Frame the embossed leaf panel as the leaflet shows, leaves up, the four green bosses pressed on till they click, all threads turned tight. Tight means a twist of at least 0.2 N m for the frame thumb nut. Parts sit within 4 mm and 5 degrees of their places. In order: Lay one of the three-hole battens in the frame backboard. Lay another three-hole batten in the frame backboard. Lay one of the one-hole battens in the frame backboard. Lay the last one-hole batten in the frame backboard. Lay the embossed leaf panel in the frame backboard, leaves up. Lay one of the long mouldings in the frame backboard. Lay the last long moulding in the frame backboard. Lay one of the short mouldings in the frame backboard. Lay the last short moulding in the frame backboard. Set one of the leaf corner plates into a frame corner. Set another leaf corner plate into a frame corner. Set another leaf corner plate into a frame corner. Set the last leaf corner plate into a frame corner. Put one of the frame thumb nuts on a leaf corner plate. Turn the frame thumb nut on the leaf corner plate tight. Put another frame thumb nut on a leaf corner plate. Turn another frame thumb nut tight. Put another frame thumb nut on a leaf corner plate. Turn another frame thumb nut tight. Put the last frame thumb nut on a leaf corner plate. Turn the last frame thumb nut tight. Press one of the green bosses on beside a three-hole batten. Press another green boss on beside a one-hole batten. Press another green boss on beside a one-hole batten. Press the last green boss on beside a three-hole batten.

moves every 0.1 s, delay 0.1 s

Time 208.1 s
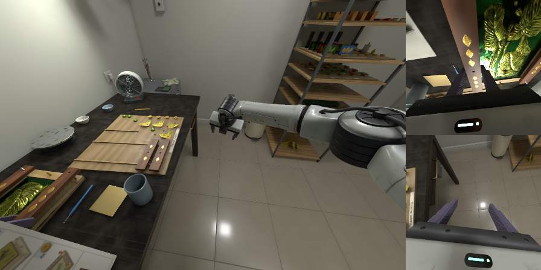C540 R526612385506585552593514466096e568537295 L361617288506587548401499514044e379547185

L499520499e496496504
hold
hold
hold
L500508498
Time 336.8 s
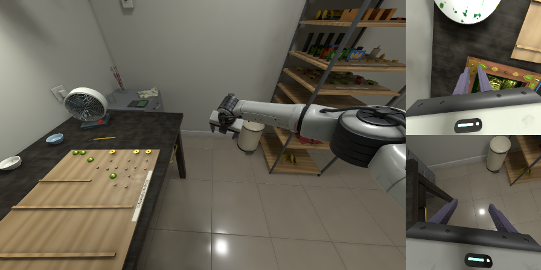C540 R526611385507585552593514466096e569537294 L296613243500600500595500532024e365539211

L503499492
hold
L500500500
hold
hold
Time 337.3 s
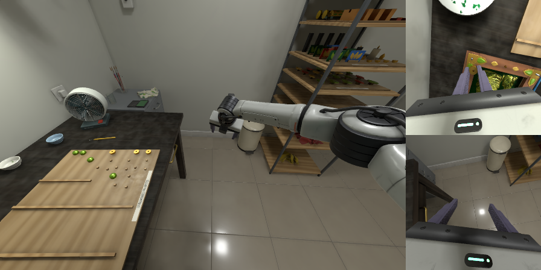C540 R526611385507585552593514466096e569537294 L297612240500600500595500532024e366539209

L496500511
L493501521
L494504518
L496506509
L498507503
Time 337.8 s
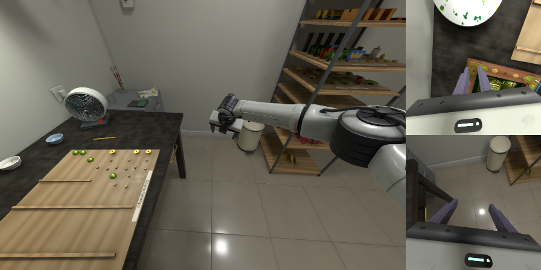C540 R526611385507585552593514466096e569537294 L295614247500600500595500532024e363540217

L500508501
L500506501
L500504500
hold
hold
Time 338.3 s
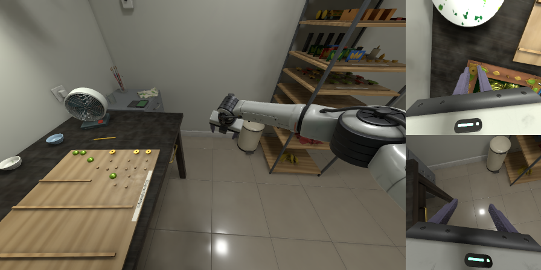C540 R526611385507585552593514466096e569537294 L295617247500600500595500532024e363540217

hold
L500502500
L500505500500503500500
L500504500500522500500
L500502501500542500500
L500502501500551500500
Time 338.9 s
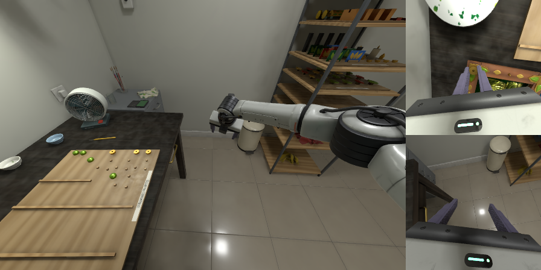C540 R526611385507585552593514466096e569537294 L295618247500600500598500518024e363541217

L500502501500552500500
L500502501500553500500
L500502501500553500500
L500502501500553500500
L500502501500553500500
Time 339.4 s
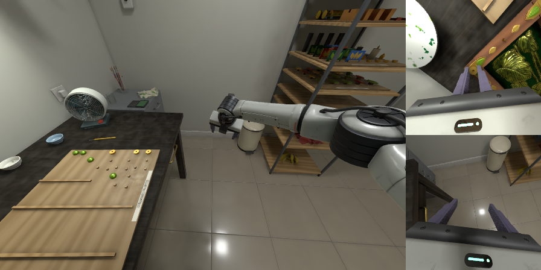C540 R526611385507585552593514466096e569537294 L295618247500600500562500422024e363542217

L500502501500553500500
L500502501500554500500
L500502501500554501500
L500502501500553501500
L500502501500553500500
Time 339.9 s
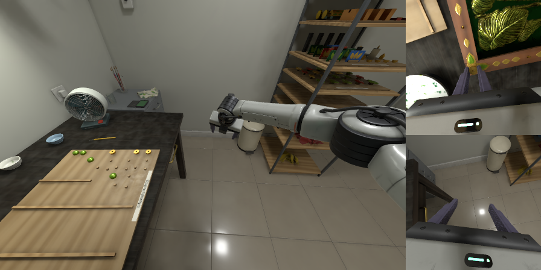C540 R526611385507585552593514466096e569537294 L295618247500600500466500406024e363542217

L500502501500553500500
L500502501500553500500
L500502502500554500500
L500502502501554500500
L500502502501553500500
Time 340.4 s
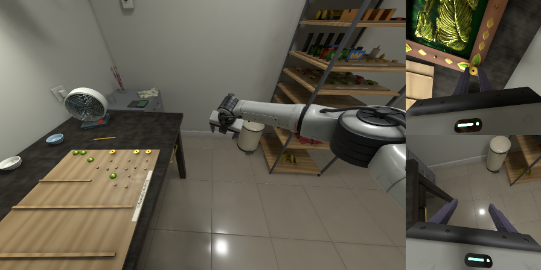C540 R526611385507585552593514466096e569537295 L295618247500600499402500479024e363542217

L500502502501553500500
L500502502500553500500
L500502502500553499500
L500501502501554499500
L500501502501554500500
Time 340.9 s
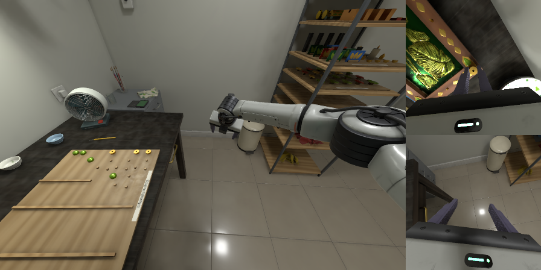C540 R526611385507585552593514466096e569537295 L295618247500600499423500564024e363542217

L501502502501553500500
L501501501500553500500
L501501501500550499500
L501501501500531499500
hold
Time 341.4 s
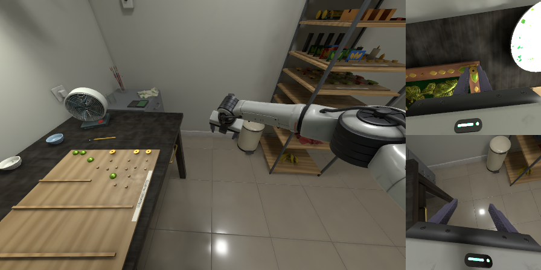C540 R526611385507585552593514466096e569537294 L295618247500600500517500598024e363542217

L501501501501502500500
hold
hold
L501501501500500499510
L501501501500500499509
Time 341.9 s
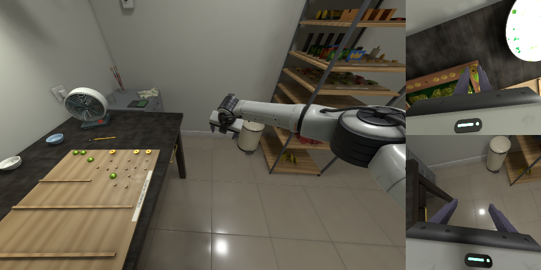C540 R526611385507585552593514466096e569537294 L295618247499600500521500598024e364542216

hold
hold
hold
hold
L500500499500496500500
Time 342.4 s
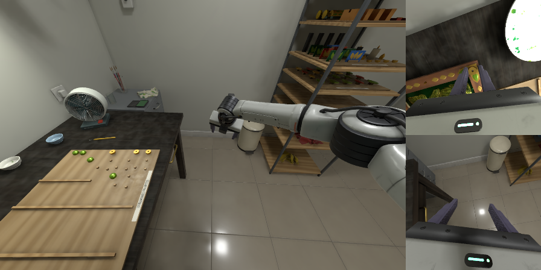C540 R526611385507585552593514466096e569537294 L295618247500600500521500598033e363542217

L500500500500478500500
L500500500500459500500
L500500500500451500500
L500500500500450500500
L500501499500449500500
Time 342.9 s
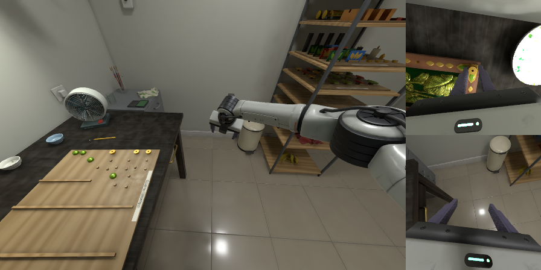C540 R526611385507585552593514466096e569537294 L295618247500600500461500592033e363542217

L500501499500449500500
L500500500500449499500
L500499501500449499500
L500500500500449500500
L500500500500449500500
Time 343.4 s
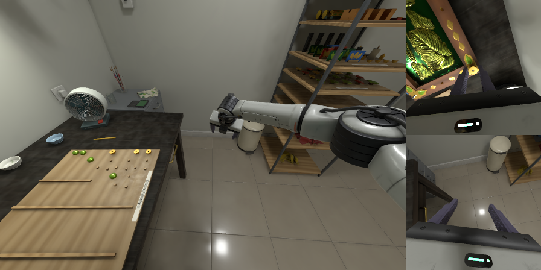C540 R526611385507585552593514466096e569537294 L295618247500600500404500527033e363542217

L500500500500450500500
L500500500500450500500
L500500500500449500500
L500500500500449500500
L500500500500449500500
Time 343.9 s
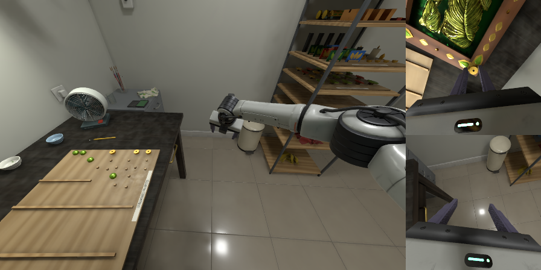C540 R526611385507585552593514466096e569537294 L295618247500600500424500436033e363542217

L500500500500449500500
L500500500500449500500
L500500500500449500500
L500500500501449500500
L500500500501450500500
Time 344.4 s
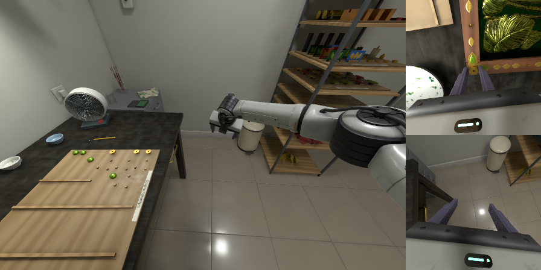C540 R526611385507585552593514466096e569537294 L295618247500600500521500402033e363541217

L500500500500450500500
L500500500500449500500
L500500500500449500500
L500500500500449500500
L500500500501449500500
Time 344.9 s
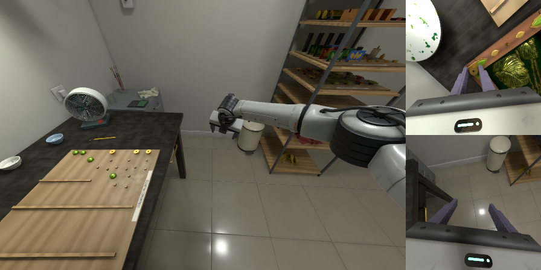C540 R526611385507585552593514466096e569537294 L295618247500600500593500463033e363541217

L500500500501449500500
L500500500500449500500
L500500501500453500468
L500500501500471500500
hold
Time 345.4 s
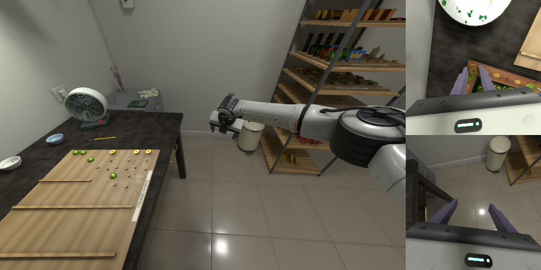C540 R526611385507585552593514466096e569537294 L295618247500600500586500551033e363541217

L501500500500499500500
hold
L501500500
L501500500500504500500
L501500500500523500500
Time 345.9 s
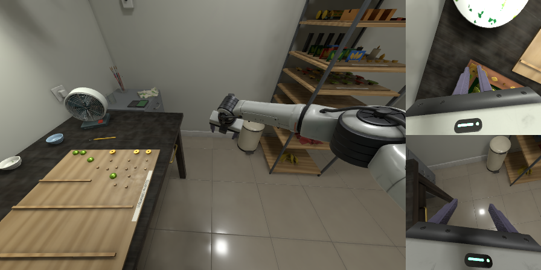C540 R526611385507585552593514466096e569537294 L295618247500600500584500554024e363541217

L501500500500544500500
L501500500500552500500
L501500500500553500500
L500500500500554500500
L500500500500554500500
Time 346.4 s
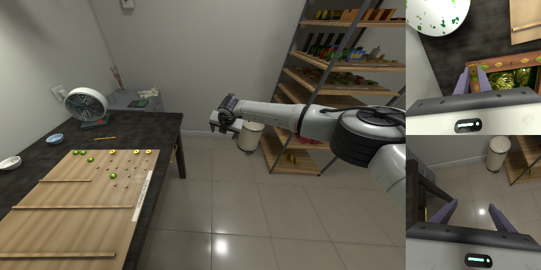C540 R526611385507585552593514466096e569537294 L295618247500600500596500472024e363541217

L500500500500553500500
L499500500500553500500
L499500500500553500500
L499500500500553501500
L499500501500554501500
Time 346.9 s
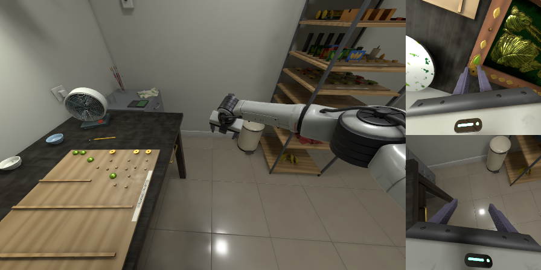C540 R526611385507585552593514466096e569537294 L295618247500600500525500403024e363541217

L499500501500554500500
L499500501500553500500
L499500502500553501500
L499500502500554501500
L499500502500554500500
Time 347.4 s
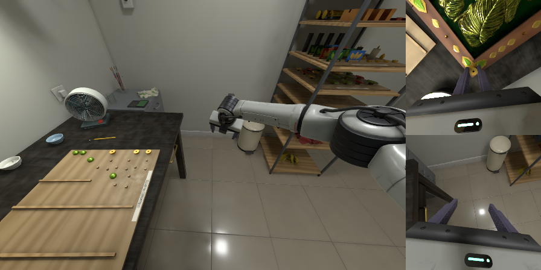C540 R526611385507585552593514466096e569537295 L295618247500600500430500429024e363542217

L499500502500553500500
L499500503501553501500
L500500503501554500500
L500500503500554500500
L500500503501553500500
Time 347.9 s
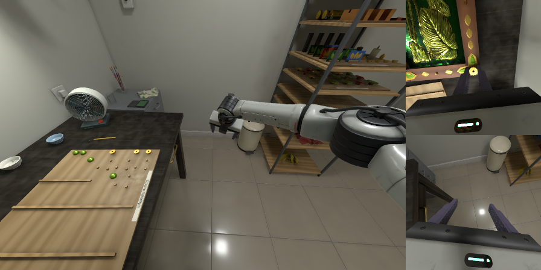C540 R526611385507585552593514466096e569537295 L295618247500600500401500513024e363542217

L501500503501553500500
L501500503500554500500
L501500502500554500500
L501500502501554500500
L502500502500550499500
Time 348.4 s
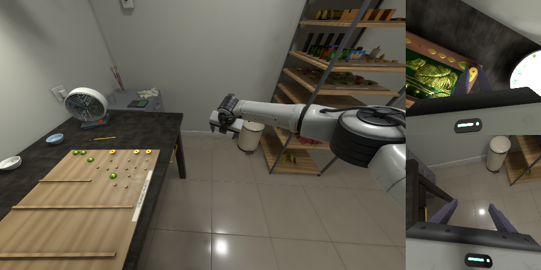C540 R526611385507585552593514466096e569537294 L295618247499600500469500595024e364542217

L502500502500531499500
hold
hold
hold
L502500501500500500510
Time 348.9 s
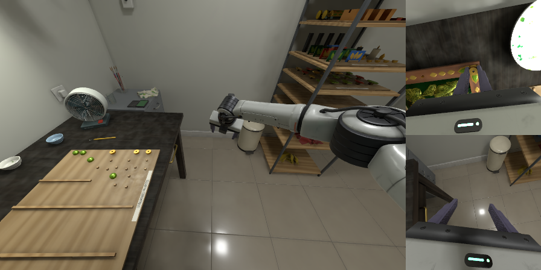C540 R526611385507585552593514466096e569537294 L295618247499600500507500600024e363542217

L502500501500500500509
hold
hold
hold
hold
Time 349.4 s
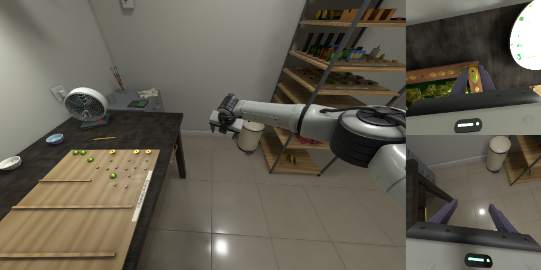C540 R526611385507585552593514466096e569537294 L295618247499600500507500600033e363542217

L500500500500488499500
L500500500501467499500
L500500500501453500500
L500500500500450500500
L500500500499449500500
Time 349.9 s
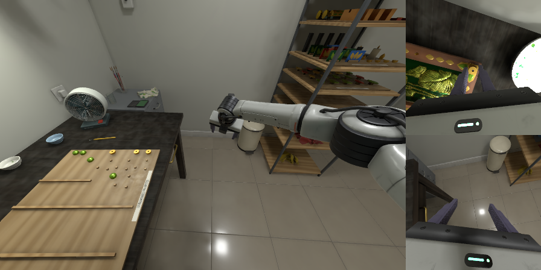C540 R526611385507585552593514466096e569537294 L295618247500600501447500585033e363542217

L500500500500449500500
L500500500500449500500
L500500499500449500500
L500500500500450500500
L500500500500449500500
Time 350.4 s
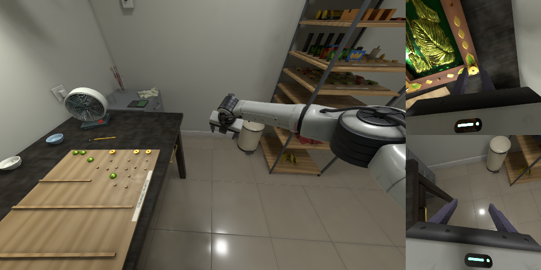C540 R526611385507585552593514466096e569537294 L295618247500600500401500513033e363542217

L500500500500449500500
L500500500500449500500
L500500500500449500500
L500500500500449499500
L500500500501449499500
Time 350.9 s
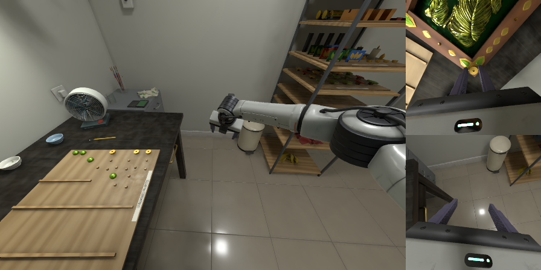C540 R526611385507585552593514466096e569537294 L295618247500600500442500418033e363542217

L500500501501450500500
L500500501500450500500
L500500500500449500500
L500500500500449500500
L500500500500449500500
